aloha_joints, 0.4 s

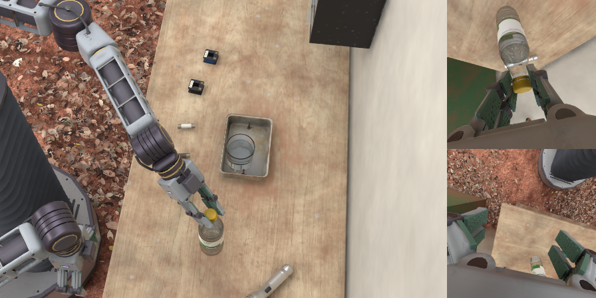R joints 90 71 -78 109 -86 101 -142, 519 -362 241, 0 0 -100, 0 100 0, 112. L joints 88 -4 -88 51 -113 52 -150, 782 -193 208, 58 -34 -74, 52 85 1, 30. Torso joints 398. Camera 871 -737 1528, -5 48 -88, 99 12 1
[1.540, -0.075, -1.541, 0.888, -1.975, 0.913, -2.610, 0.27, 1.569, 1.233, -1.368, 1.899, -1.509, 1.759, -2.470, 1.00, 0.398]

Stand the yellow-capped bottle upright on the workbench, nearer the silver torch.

[1.538, -0.075, -1.542, 0.887, -1.975, 0.912, -2.611, 0.39, 1.569, 1.233, -1.368, 1.899, -1.509, 1.759, -2.470, 1.00, 0.398]
